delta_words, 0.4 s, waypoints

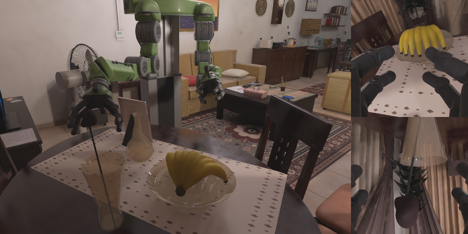R -241 270 645, 12 54 -84, 99 0 14, 115, tips 18 -66 147, 18 66 146, -18 66 146, -18 -66 146. L 141 266 951, -20 21 -96, -91 33 26, 36, tips 18 26 147, 18 -26 147, -18 -26 147, -18 26 147. Camera 526, 0 35 94, 100 1 0

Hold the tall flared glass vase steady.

R right 42 down 102 near 81 tipnear 6 tipright 1 close 1t500500500i500499500m500499500r500501500 L right 0 open 1i500499500m500499500r500501500
